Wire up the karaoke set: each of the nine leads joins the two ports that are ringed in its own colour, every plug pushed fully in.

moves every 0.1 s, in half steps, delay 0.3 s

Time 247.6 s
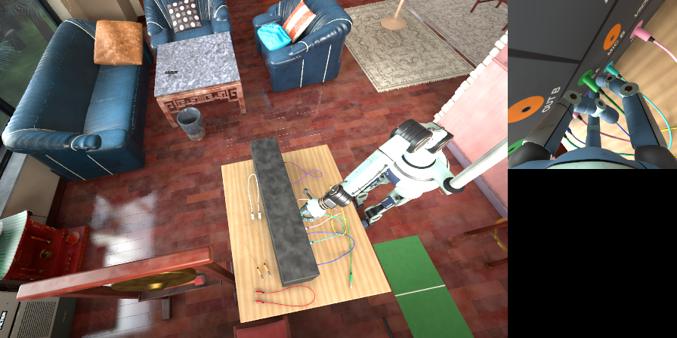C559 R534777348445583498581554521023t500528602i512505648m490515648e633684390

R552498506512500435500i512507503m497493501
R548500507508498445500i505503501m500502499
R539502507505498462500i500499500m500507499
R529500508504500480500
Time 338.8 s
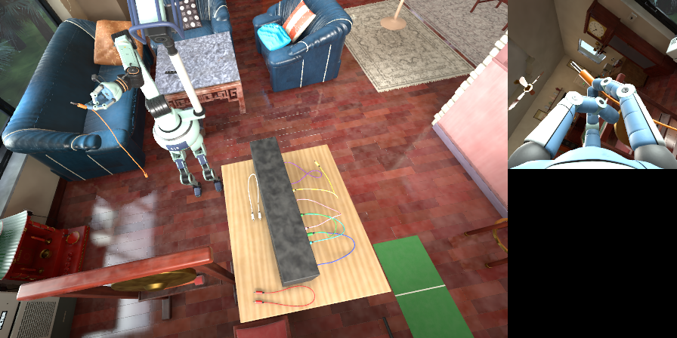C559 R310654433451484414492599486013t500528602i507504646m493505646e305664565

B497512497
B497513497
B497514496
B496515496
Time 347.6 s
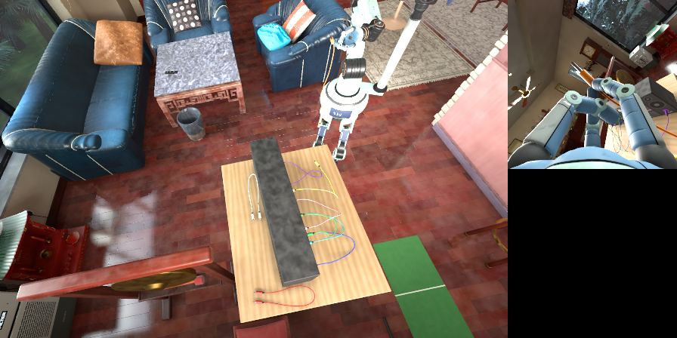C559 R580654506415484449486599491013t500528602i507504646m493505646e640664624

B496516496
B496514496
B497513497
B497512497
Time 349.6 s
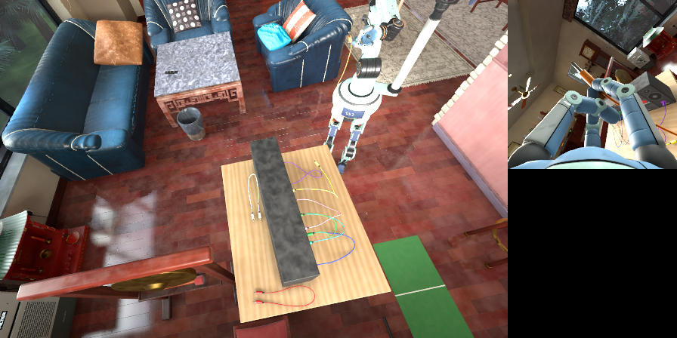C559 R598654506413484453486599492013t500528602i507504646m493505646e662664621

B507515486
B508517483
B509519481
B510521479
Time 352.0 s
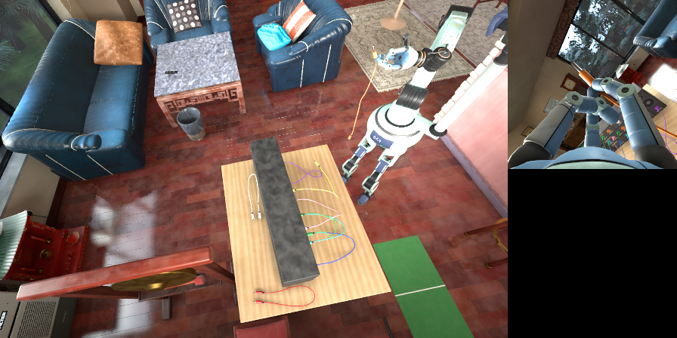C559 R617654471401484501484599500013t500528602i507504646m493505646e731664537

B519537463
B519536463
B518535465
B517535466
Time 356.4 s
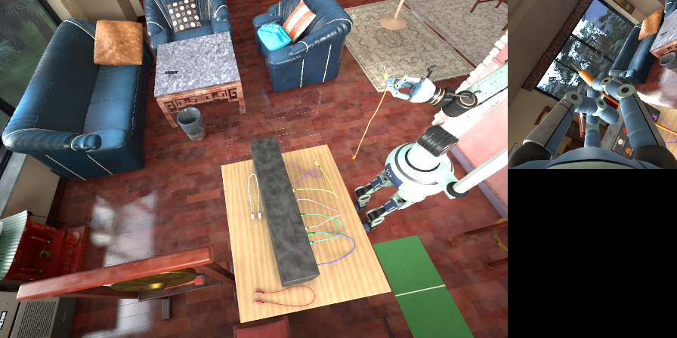C559 R617654436412484544485599507013t500528602i507504646m493505646e749664450

hold
hold
hold
hold
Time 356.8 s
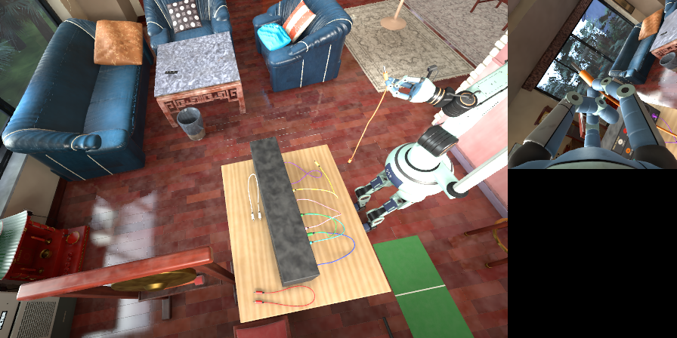C559 R617654436412484544485599507013t500528602i507504646m493505646e749664450

hold
hold
hold
hold
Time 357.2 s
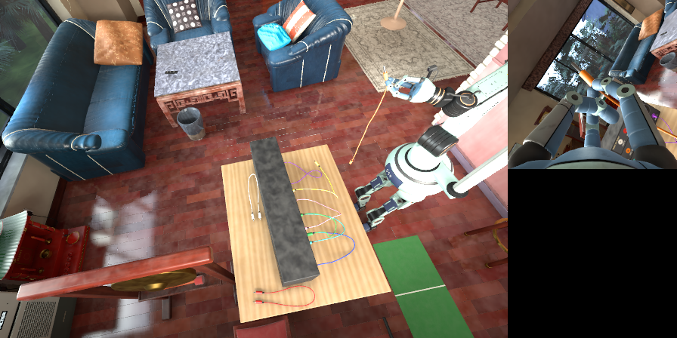C559 R617654436412484544485599507013t500528602i507504646m493505646e749664450

hold
hold
hold
hold
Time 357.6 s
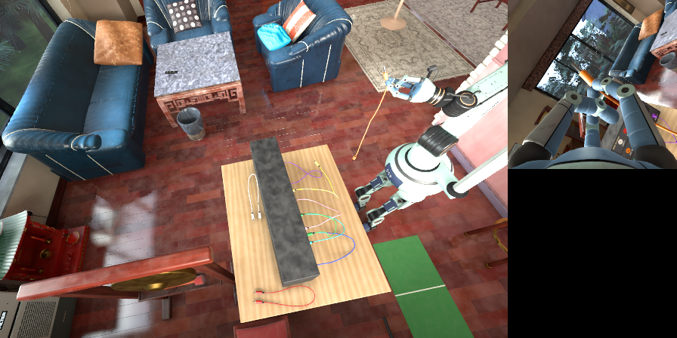C559 R617654436412484544485599507013t500528602i507504646m493505646e749664450

hold
hold
hold
hold
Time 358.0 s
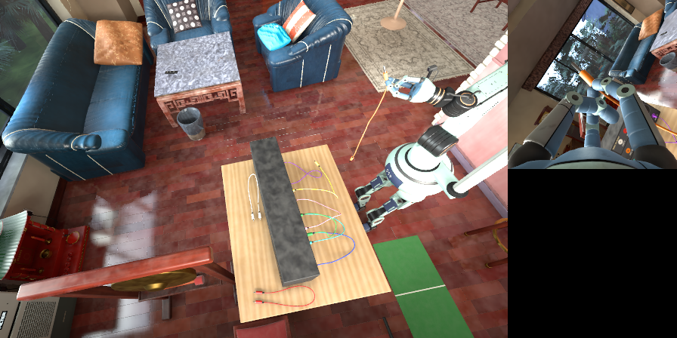C559 R617654436412484544485599507013t500528602i507504646m493505646e749664450

hold
hold
hold
hold
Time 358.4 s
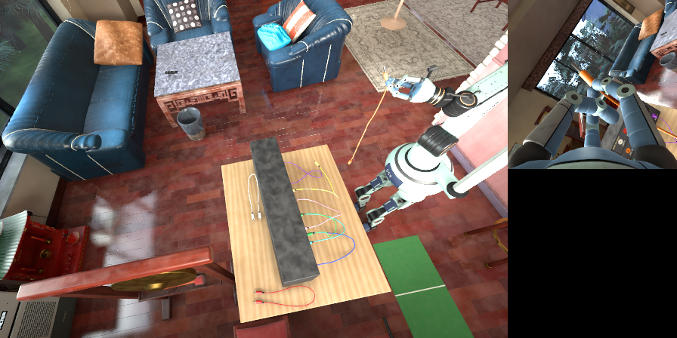C559 R617654436412484544485599507013t500528602i507504646m493505646e749664450

hold
hold
hold
hold
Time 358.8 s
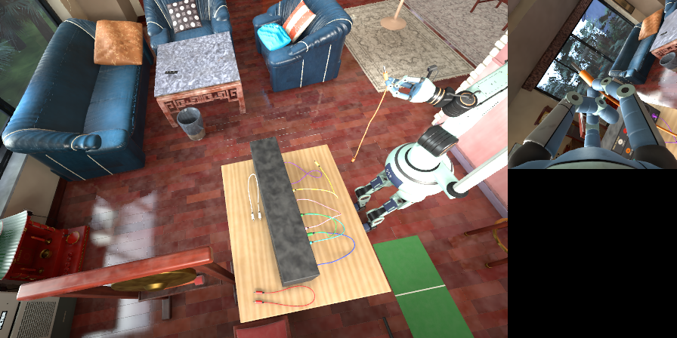C559 R617654436412484544485599507013t500528602i507504646m493505646e749664450

hold
hold
hold
hold
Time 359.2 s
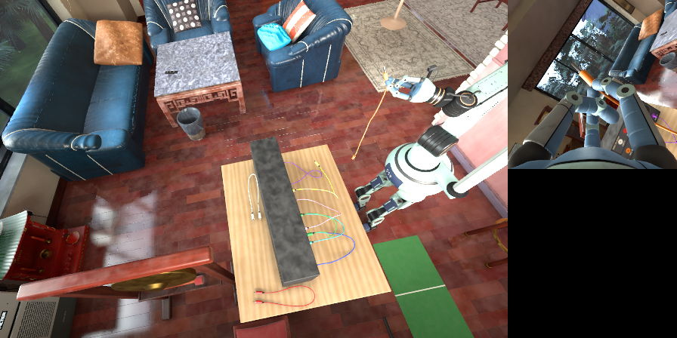C559 R617654436412484544485599507013t500528602i507504646m493505646e749664450

hold
hold
hold
hold
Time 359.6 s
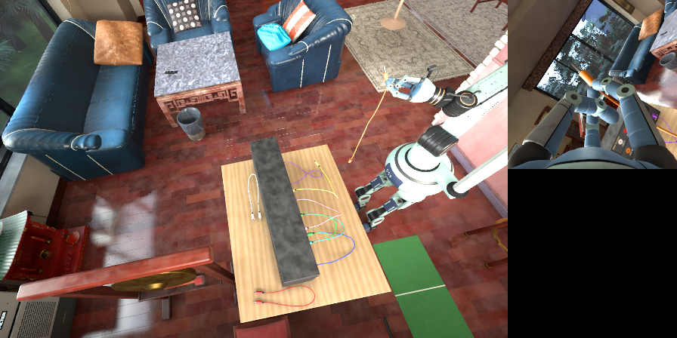C559 R617654436412484544485599507013t500528602i507504646m493505646e749664450

hold
hold
hold
hold
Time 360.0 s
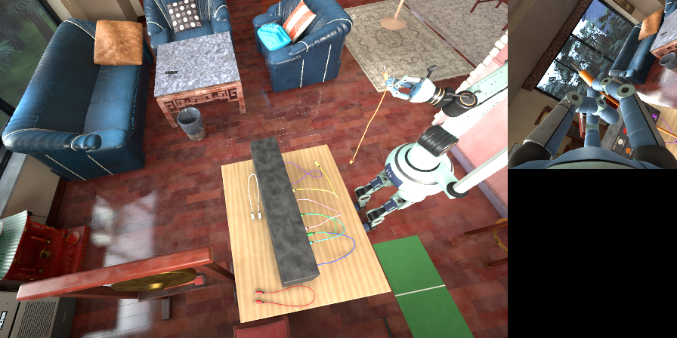C559 R617654436412484544485599507013t500528602i507504646m493505646e749664450

hold
hold
hold
hold
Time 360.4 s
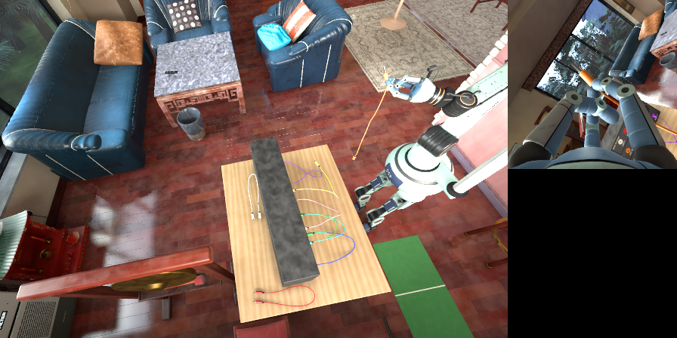C559 R617654436412484544485599507013t500528602i507504646m493505646e749664450

hold
hold
hold
hold
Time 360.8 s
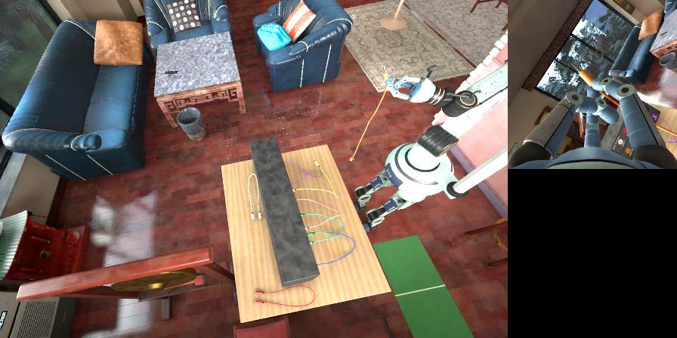C559 R617654436412484544485599507013t500528602i507504646m493505646e749664450

hold
hold
hold
hold
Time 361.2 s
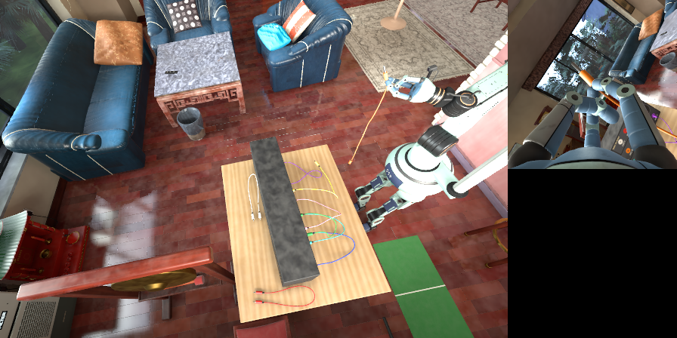C559 R617654436412484544485599507013t500528602i507504646m493505646e749664450

hold
hold
hold
hold
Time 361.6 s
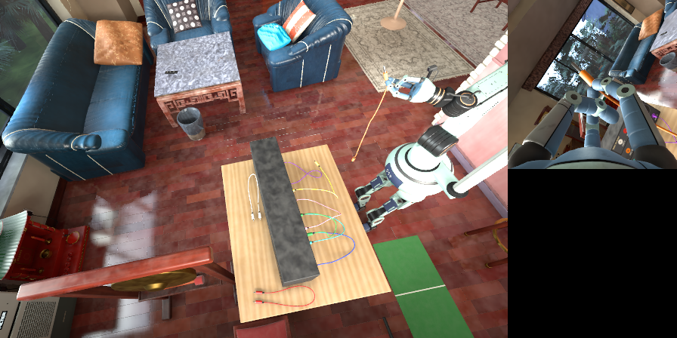C559 R617654436412484544485599507013t500528602i507504646m493505646e749664450

hold
hold
hold
hold
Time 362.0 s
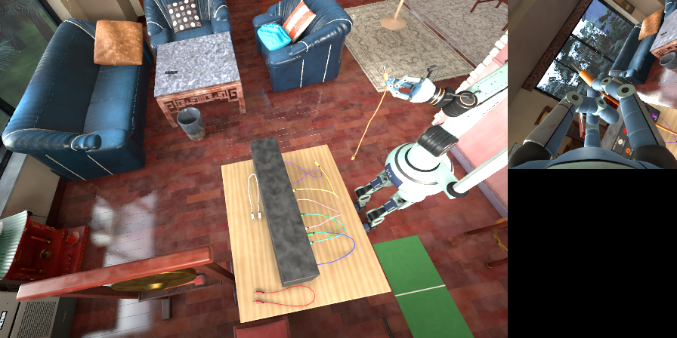C559 R617654436412484544485599507013t500528602i507504646m493505646e749664450

hold
hold
hold
hold
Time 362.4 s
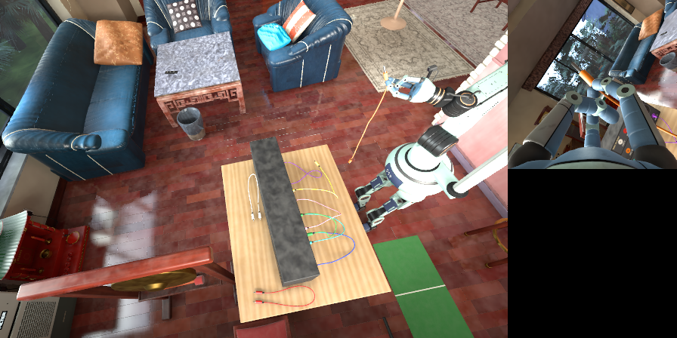C559 R617654436412484544485599507013t500528602i507504646m493505646e749664450

hold
hold
hold
hold
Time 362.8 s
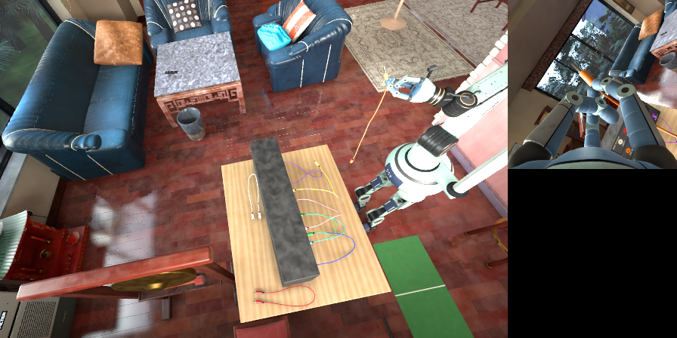C559 R617654436412484544485599507013t500528602i507504646m493505646e749664450

hold
hold
hold
hold
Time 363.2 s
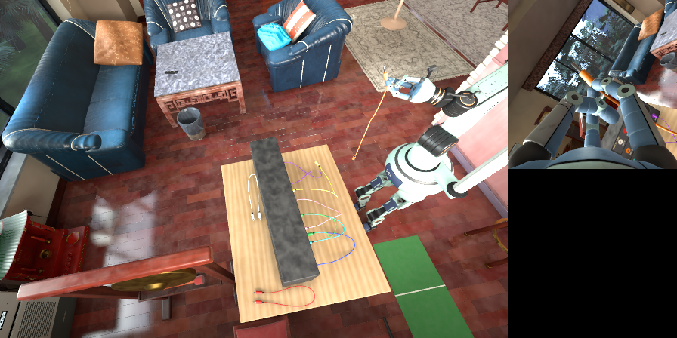C559 R617654436412484544485599507013t500528602i507504646m493505646e749664450

hold
hold
hold
hold
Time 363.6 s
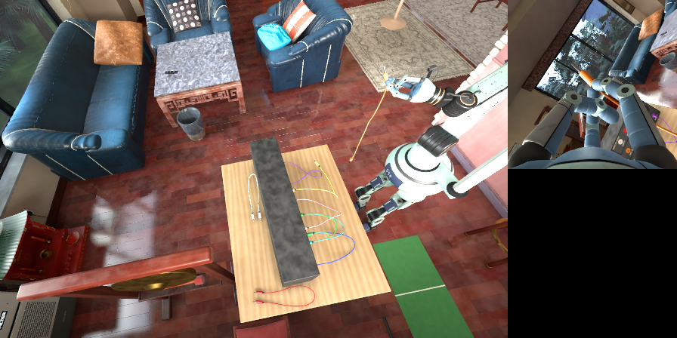C559 R617654436412484544485599507013t500528602i507504646m493505646e749664450

hold
hold
hold
hold
